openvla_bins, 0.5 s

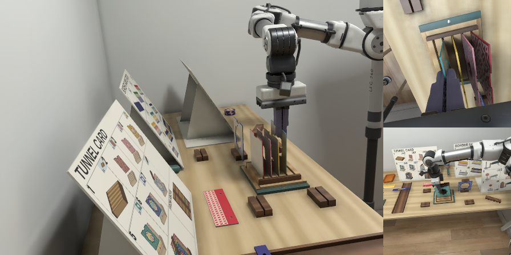R 225 11 937, 9 94 34, -99 13 -9, 2. Base. Camera 1235, -9 -95 -29

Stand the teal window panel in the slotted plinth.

129 134 129 123 129 127 0 128 128 128
